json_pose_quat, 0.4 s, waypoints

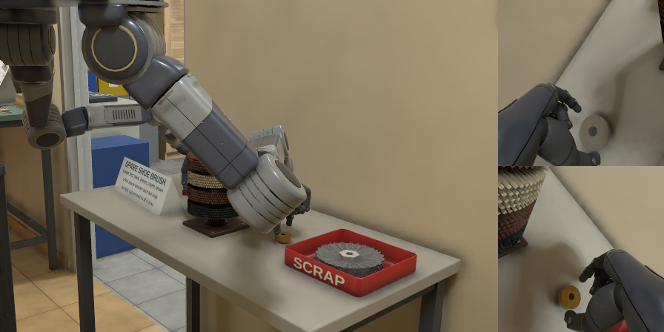R 526 -101 43, 0 0 -100, 93 36 0, 30, tips 15 16 124, 15 79 125, 6 43 74, -10 40 66, -22 39 59. L 568 282 39, 0 0 -100, -88 48 0, 44, tips 15 -7 124, 15 -87 125, 6 -44 74, -10 -40 66, -22 -39 59. Base. Camera -326 -976 473, 63 74 -23, 76 -64 2
{"right": {"position": [0.526, -0.101, 0.043], "rotation": [0.001, 0.564, 0.826, 0.000], "gripper": 0.030, "thumb": [0.015, 0.016, 0.124], "index": [0.015, 0.079, 0.125], "middle": [0.006, 0.043, 0.074], "ring": [-0.010, 0.040, 0.066], "little": [-0.022, 0.039, 0.059]}, "left": {"position": [0.568, 0.282, 0.039], "rotation": [0.000, -0.511, 0.860, -0.001], "gripper": 0.044, "thumb": [0.015, -0.007, 0.124], "index": [0.015, -0.087, 0.125], "middle": [0.006, -0.044, 0.074], "ring": [-0.010, -0.040, 0.066], "little": [-0.022, -0.039, 0.059]}, "base": [0.000, 0.000, 0.000]}

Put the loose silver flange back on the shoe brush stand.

{"right": {"position": [0.527, -0.102, 0.018], "gripper": 0.021, "thumb": [0.015, 0.021, 0.124], "index": [0.015, 0.071, 0.125], "little": [-0.021, 0.039, 0.059]}, "left": {"position": [0.569, 0.282, 0.015], "rotation": [0.001, -0.511, 0.860, -0.001], "gripper": 0.033, "thumb": [0.015, -0.014, 0.124], "index": [0.015, -0.079, 0.125], "middle": [0.006, -0.044, 0.075], "little": [-0.021, -0.039, 0.059]}}
